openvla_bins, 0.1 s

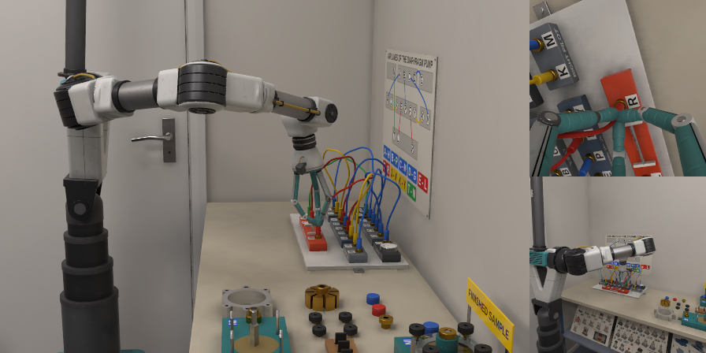R 137 119 1832, 17 95 25, -70 -6 71, 0, tips 0 -5 198, 1 3 196, -6 5 199. Base. Camera 583, 0 -98 -21

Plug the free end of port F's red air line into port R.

128 127 128 128 128 128 47 128 129 128 127 128 128 129 128 128 128 128 128
